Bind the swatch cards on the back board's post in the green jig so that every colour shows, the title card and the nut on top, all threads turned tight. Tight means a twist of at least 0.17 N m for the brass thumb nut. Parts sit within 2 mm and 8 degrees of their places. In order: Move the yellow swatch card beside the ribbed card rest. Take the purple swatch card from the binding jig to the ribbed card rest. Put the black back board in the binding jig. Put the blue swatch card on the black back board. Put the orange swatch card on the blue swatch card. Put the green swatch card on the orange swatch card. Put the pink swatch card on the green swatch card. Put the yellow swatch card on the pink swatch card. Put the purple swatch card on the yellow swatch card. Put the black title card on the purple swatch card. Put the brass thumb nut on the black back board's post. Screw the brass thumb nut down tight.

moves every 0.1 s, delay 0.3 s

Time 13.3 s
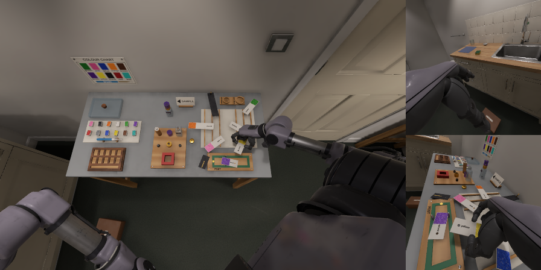C569 R545709319483593467423508563018t515523609i523568610m505545563r488543556l472540551e624623270 L368639228462591518561510579096t515512623i526395624m505394625r484394622l460398603e456646202

R504502502502537500500
R503501503502537500500
R503501503501538499500
R503502503501538499500
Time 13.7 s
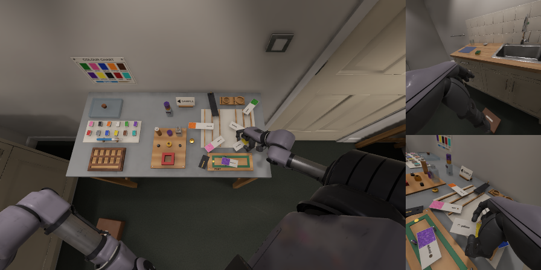C569 R546709320467593481465506593018t515523609i523568610m505545563r488543556l472540551e621628252 L368639228462591518561510579096t515512623i526395624m505394625r484394622l460398603e456646202

R502505503501537499500
R502512503502536500500
R501519503501533499500
R501522501501524499500
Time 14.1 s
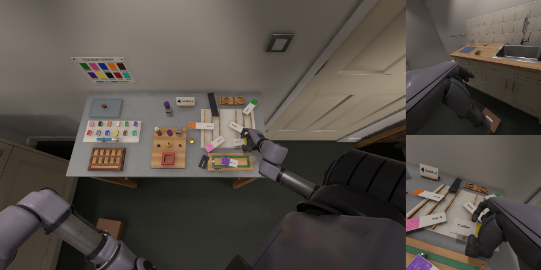C569 R547709322462593498509505599018t515523609i523568610m505545563r488543556l472540551e611635239 L368639228462591518561510579096t515512623i526395624m505394625r484394622l460398603e457646202

R500520501500515499500t502510497i499490496l500500499
R501515500500507500500t502509497i499491496
R500509501500502500500t502506498i500494497m500500499
R501505500i500495498
